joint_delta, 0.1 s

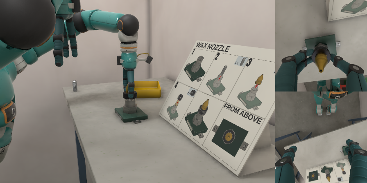R joints 139 57 -52 107 127 -115 4, 361 -89 259, 0 0 -100, 0 100 0, 126, tips 0 -75 146, 12 74 147, -12 74 147. L joints 142 65 -99 96 115 -85 150, 529 155 89, -1 1 -100, 5 -100 -1, 39, tips 0 30 145, 12 -26 146, -12 -26 146. Torso joints 347. Base. Camera 491 -750 342, 7 96 -27, 100 -8 -2

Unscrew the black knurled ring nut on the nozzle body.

R498501500501499501499500 L509496483497508509602485t500474491i500523493m500523493 T501 B500500500
